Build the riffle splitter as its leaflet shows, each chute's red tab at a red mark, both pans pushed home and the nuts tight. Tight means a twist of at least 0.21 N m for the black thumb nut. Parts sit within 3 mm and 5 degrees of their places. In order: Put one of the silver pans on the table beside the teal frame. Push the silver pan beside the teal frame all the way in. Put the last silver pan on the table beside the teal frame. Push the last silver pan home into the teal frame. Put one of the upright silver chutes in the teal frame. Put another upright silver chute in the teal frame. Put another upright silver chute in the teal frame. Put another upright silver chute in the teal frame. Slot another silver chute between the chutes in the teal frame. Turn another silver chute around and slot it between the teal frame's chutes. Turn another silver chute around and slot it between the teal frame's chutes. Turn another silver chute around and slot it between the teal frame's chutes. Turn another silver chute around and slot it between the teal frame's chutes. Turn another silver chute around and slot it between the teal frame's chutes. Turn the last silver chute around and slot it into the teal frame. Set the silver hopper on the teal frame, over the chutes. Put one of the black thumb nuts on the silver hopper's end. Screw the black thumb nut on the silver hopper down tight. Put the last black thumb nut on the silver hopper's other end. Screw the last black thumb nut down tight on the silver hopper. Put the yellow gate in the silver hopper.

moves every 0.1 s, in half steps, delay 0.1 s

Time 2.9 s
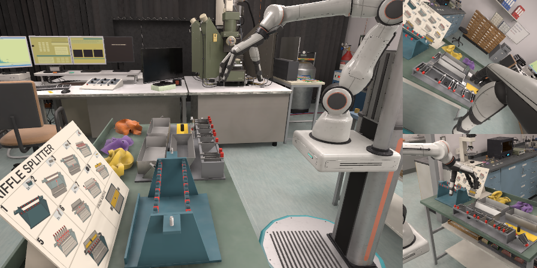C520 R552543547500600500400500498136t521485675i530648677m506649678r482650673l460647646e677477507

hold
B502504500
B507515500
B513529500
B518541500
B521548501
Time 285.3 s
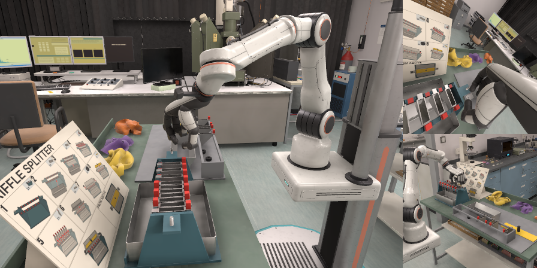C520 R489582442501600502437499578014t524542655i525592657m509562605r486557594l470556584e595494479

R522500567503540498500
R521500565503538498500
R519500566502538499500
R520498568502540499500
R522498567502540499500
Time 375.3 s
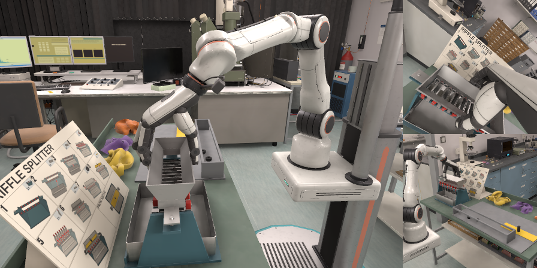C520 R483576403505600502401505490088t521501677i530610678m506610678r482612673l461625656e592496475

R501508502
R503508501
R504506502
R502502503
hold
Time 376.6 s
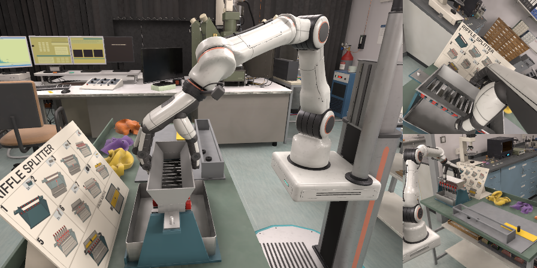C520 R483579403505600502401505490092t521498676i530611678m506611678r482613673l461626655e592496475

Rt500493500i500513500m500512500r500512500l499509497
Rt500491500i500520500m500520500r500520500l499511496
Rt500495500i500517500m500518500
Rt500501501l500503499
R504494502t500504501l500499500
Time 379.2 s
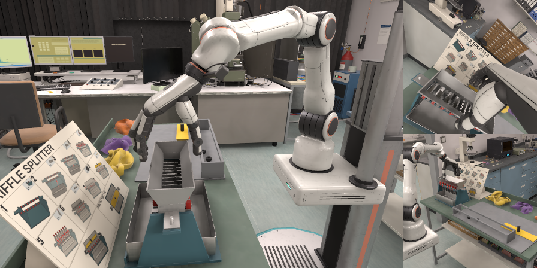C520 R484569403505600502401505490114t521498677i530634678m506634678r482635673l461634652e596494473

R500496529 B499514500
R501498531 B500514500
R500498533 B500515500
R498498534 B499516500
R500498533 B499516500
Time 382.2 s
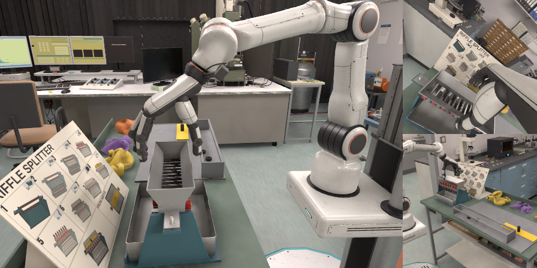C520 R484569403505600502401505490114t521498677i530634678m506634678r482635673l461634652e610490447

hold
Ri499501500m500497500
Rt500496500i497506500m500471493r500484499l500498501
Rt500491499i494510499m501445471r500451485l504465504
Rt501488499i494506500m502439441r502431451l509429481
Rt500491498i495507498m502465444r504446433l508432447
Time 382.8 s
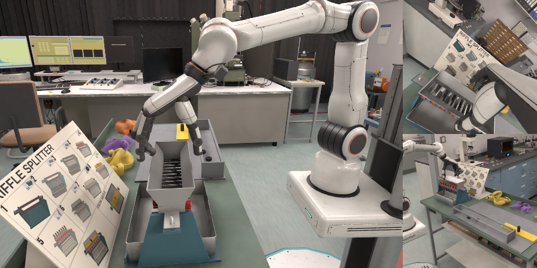C520 R484569403505600502401505490105t521494677i526641678m506599666r482610669l462621656e610490447

Rt500495499m501487468r502478445l503466436
Rm501497490r501496474l500496460
Rm501498493l501501486
Rr501500497l501500497
R502492503t500505501i500488502m500500497r500500498l501500495
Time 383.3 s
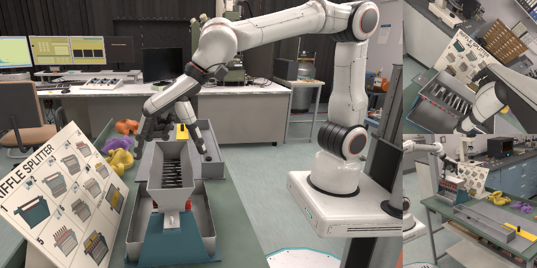C520 R484569403505600502401505490100t521484675i521648676m509562609r486557596l469555589e610490447

R502478503t500510501i500482502l500501496
R504472514500504500500t500512501i500483501
R509480532501514502500t500513500i500487500
R514494551503522501500t500513500i500487500
R516502566506528501500t500513500i500487500
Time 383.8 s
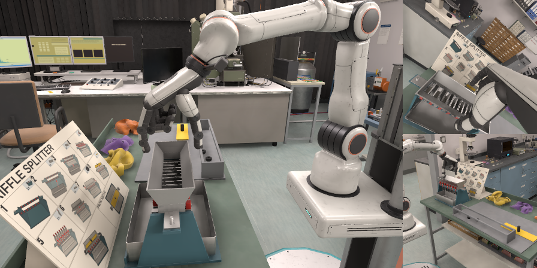C520 R485565406505600502400505494074t521499677i521627678m509562606r486557594l469555585e612490448

R517504575506532501500t500513500i500487500
R518506576507532500500t500512500i500488500
R518508576506532498500t500511500i500488500
R518508576506532498500t500510500i500488500
R518508576508532497500t500510500i500496500
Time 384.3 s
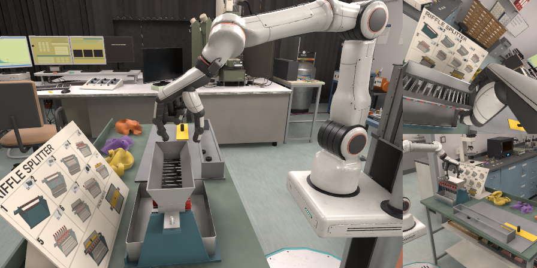C520 R490567425505600504403504523043t521519677i521605678m509562606r486557594l469555585e618489450

R518508576508532497500t500510500i500495500
R517508575508532497500t500511500
R517506575508532497500t500503499i500494499m500500499r500501499l501500499
R517508575508532497500t500499500i500499500m500501500r500501500l501500500
R518508576508532497500t500499500
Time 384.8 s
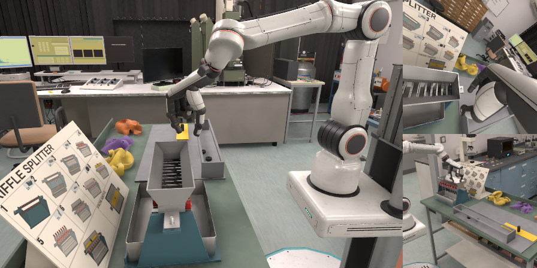C520 R495569446508599507414503551024t521534676i522597678m509562605r486557594l470555585e621489451

R518508576508532497500t501511498i501491498m500500498r500500498l500500498
R516510573507532496500t500501500i499499500m500500501r500499500l500500499
R515512571507532496500t500501500i499500500m500500501
R515514567507532496500t500507499i500493499m500500498r500501498l501500499
R514516565507532496500t500498500i500501500m500500501r500501500l500500501
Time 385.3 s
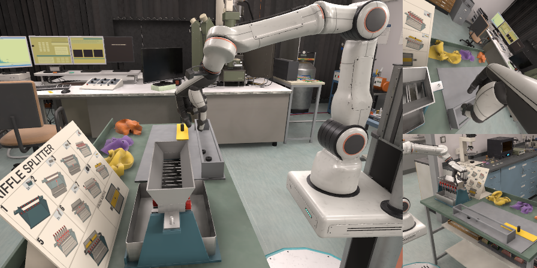C520 R499571465513599508433502574021t522536676i522595678m509562605r486556593l470555584e619489451

R514518562506532494500t500498501i500504501m500500501r500500501l500500501
R514524562506532494500i499506501
R514532570506530494500t500500501
R515544574506528494500
R517554575504530495500
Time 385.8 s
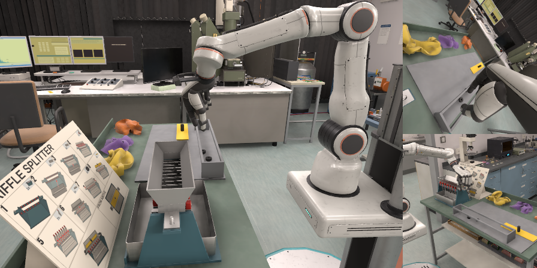C520 R503577483519598507458502591022t522536677i522596678m509562605r486557594l469555585e611490451

R517562570504530495500
R515568564504530495500
R513568556504528495500
R511560546504526495500
R507550533503518498500
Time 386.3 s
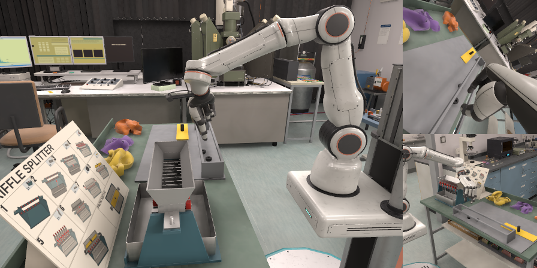C520 R508594501525597502485501599021t522536677i521596678m509562605r486557594l469555585e597492454

R505538518503508498500
R504522507
R503508501
R502500499501500502500
hold
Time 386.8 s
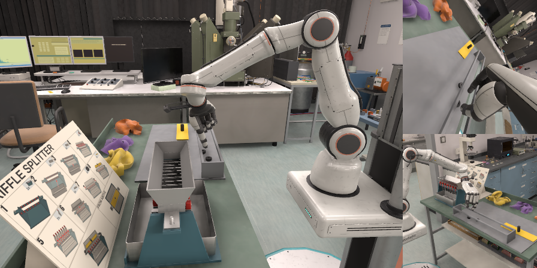C520 R509603506527596502494500600021t522536677i521596678m509562605r486557594l469555585e591495456

hold
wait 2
R501498497
hold
R502500499
hold
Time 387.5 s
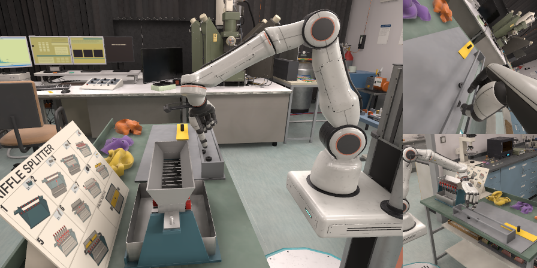C520 R509603505527596502494500600021t522536677i521596678m509562605r486557594l469555585e591495456

hold
R506512501
R510526501
R510534501
R510534501
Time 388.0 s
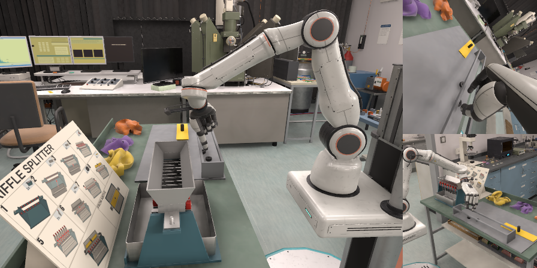C520 R510606505527596502494500600021t522536677i521596678m509562605r486557594l469555585e590495456

R513536501
R513536501
R512536500498500501500
R510536501
R510532501
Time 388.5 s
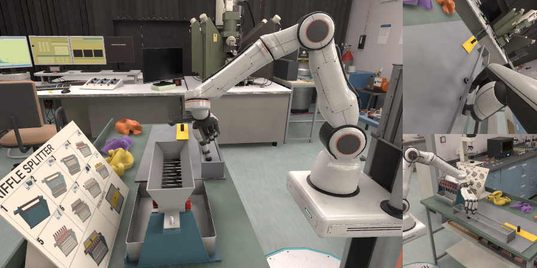C520 R512616505527596501494500600021t522536677i521596678m509562605r486557594l469555585e587496457

R510526501
R506514501501498502500
R503506501
hold
hold
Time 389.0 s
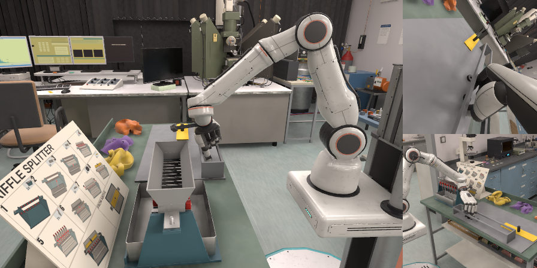C520 R514621506526597502493500600022t521536677i521596678m509562605r486557594l469555585e586496457

R503500501
R503498501t500504500i500498500
R503496501t499506500i500495500
Rt500506500
R500498500t500505500i500495500
Rt500505500i500495500
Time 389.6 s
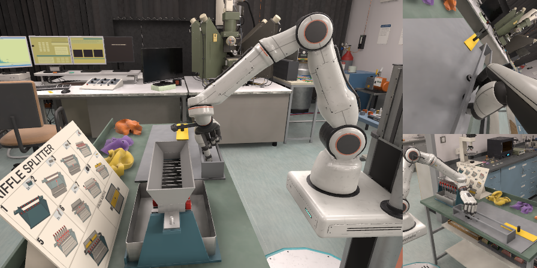C520 R514621506526596502493500600013t521542677i521592678m509562605r486557594l469555585e587496457

Rt500505500i501495500
Rt500502499i500497499
Rt501506498i501493498m500500498r500501498l501500498
Rt501511496i501489496m500499495r500500496l501501496
Rt501513497i502488497r500500496
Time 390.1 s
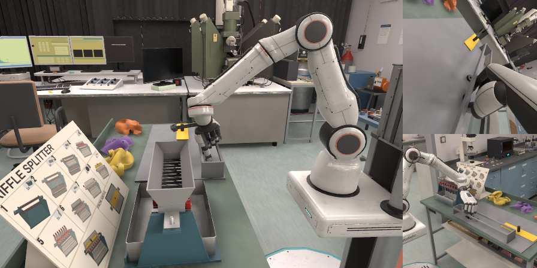C520 R514621506526596502493500600010t521544677i522589678m509562604r486557592l470556583e587496457

Rt501513497m500500495r500500496l501501496
Rm500500495r500500496l501501497
Rm500500496r500501496l501501497
Rm500500496r500501496l500501497
Rm500500496r500501496l500501497
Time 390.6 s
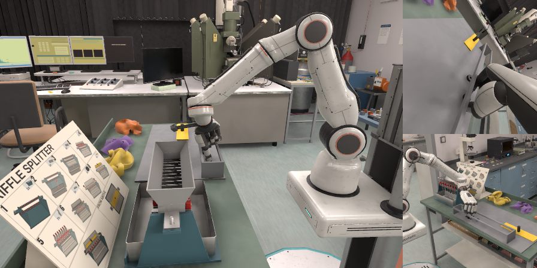C520 R514621506526596502493500600009t521546677i522589678m509561596r486558586l470558577e587496457

Rm500500496r500501496l500501497
R500492500m500501496r499501497l500501497
R497484499
R494472499m500502498r499502498
R493464500t502508498i501491498l500500499
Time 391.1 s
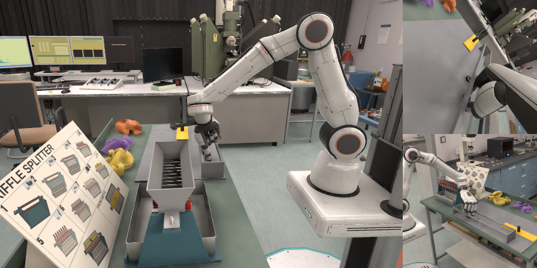C520 R513619506526596502493500600009t521546677i522589678m510563590r486559581l469559573e587496457

R490458499t501504499i500495499r500502499
R490456499m499500501r500501501l501500501
R490454499m499499502l501499502
R490454499t501506498i501493498r500500501
R492458498t501505498i501494498m500500502r500499501
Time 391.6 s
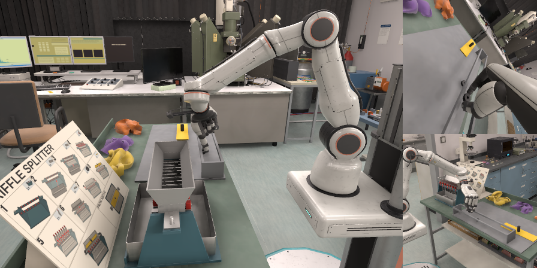C520 R510607505526597502493500600010t522545677i521590678m509563591r486561581l469559574e590495456

R493466500t501505499
R497482499t501506499
R500494500
hold
Rt500505499
R500496500
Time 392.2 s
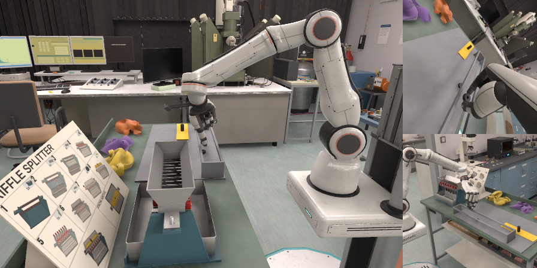C520 R509602505526596502493500600010t522545676i522590678m509563592r486560582l469558574e592494456

R497486495500498500500
R492478488500494500500
R489476479500482500500
R487478468500472500500
R484478460498466501500t501506499
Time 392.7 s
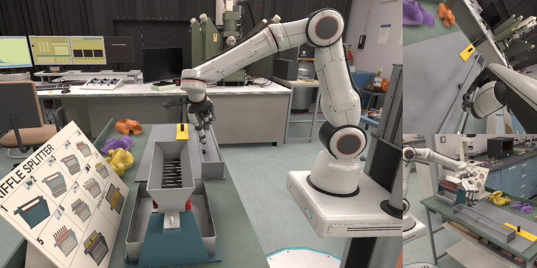C520 R507598503526596504487500599011t522544677i522590678m509563592r486560582l469558574e593494455

R483480456498464501500t501508498i501493498m500500499r500501499
R482480454500462500500t501509498i501491498r500501498l500501499
R482480454500462500500t501510498i501490498m500501498
R482478454499464503500t501511497i501489497l500501499
R482478454498462504500t501512497i502488497
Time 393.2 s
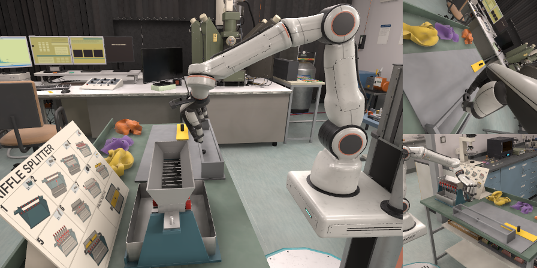C520 R501593492524596513454500589010t522545677i522589678m509563590r486561581l469559573e602491452

R483480456498462501500m500500499r499501499l501500499
R483480456498464501500
R482480457498464501500
R483478456498462501500
R483480456498462501500
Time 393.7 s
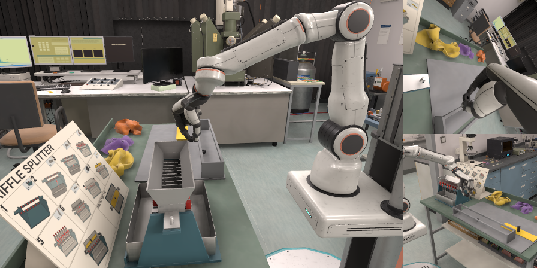C520 R496588480518596520426500567010t522545677i522589678m509564589r485561580l469559572e610490451

R483478456497462502500
R482480457497462502500
R483480459498464501500
R483480456498464501500
R483478456498462501500
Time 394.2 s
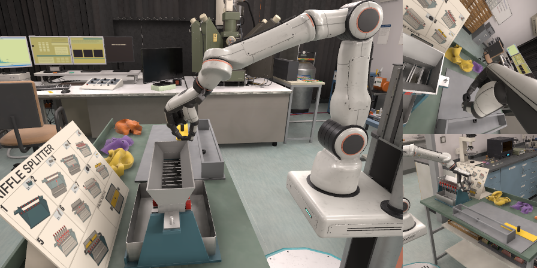C520 R490583468510596525407500537010t522545677i522589678m509564589r485561580l469559572e615489451

R483478459497462499500
R483480459496462500500
R483480459497462502500
R484480460498464501500
R484484465498466501500
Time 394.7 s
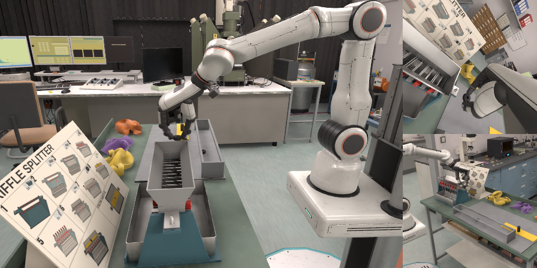C520 R485577456501596527400501501010t522545677i522589678m509564589r485561580l469559572e617489451

R487494473496472500500
R492512484496482500500
R497524492
R501520497
Rt502510497i501490497
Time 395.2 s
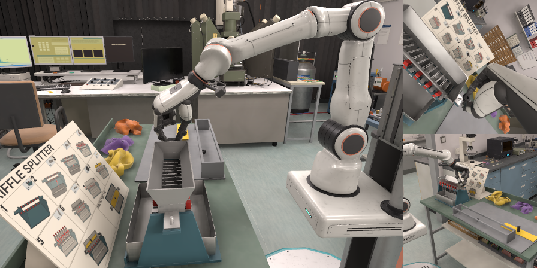C520 R481578449495596526402501480010t522545677i522589678m509564589r485561580l469559572e616489451

Rt501506498i500494498
Rt501505499i500495499m500500501l501500501
R501500502m500500502r500499501l501499502
R501502502m500499503r500499502
R500506504
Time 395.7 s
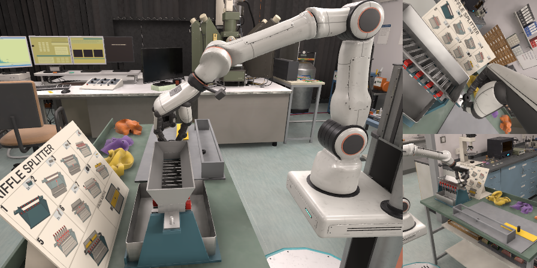C520 R481579449495597526402500480011t522545677i521590678m509564590r485561580l469559573e616489451

R500506504
R499506503
R501502502
hold
hold
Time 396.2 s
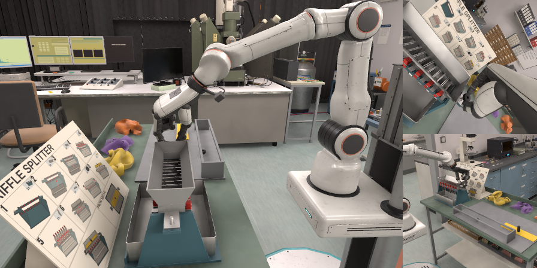C520 R481581449495597525402501480010t522545677i521590678m509563592r485560582l469558574e615489451

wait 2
R502500499
R502502499
R503506501
R501506502
R501506502
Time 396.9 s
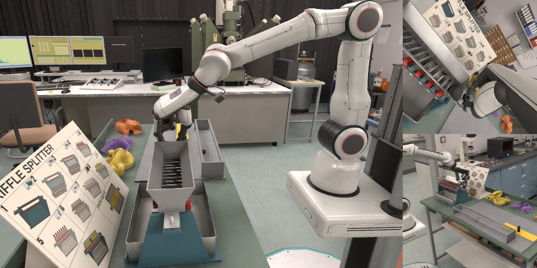C520 R481582449495597526402501480010t522545677i521590678m509563592r485560582l469558574e615489451

R503506501
R503508501
R501508502
R501508502
R501506502
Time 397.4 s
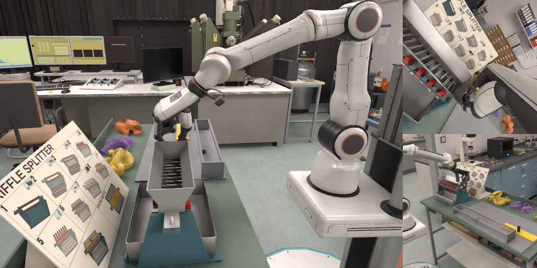C520 R481584449495597526402501480010t522545677i521590678m509563592r485560582l469558574e614489451

R501498502t500506498i501493498
Rm500501500
Rm500501499r500500499l500500499
hold
Rr500501499
hold
Rt500504499i500496499
Rt500501500i500499500r500499500
Rt500499500i500501500
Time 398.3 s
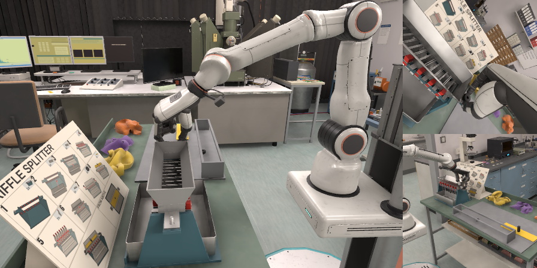C520 R481584449495597525402500480012t522544677i522591678m509564591r486560581l469558573e614489451

Rt500499500i500501500
Rt500498500i500502500
Rt500497500i500503500
Rt500495500i500505500m500500503r500499503l500499502
Rt500495500i500503500m500497506r500500505l501498505
R502498499m500499505r500499505l501499504
Rm500497506r500496505l502497505
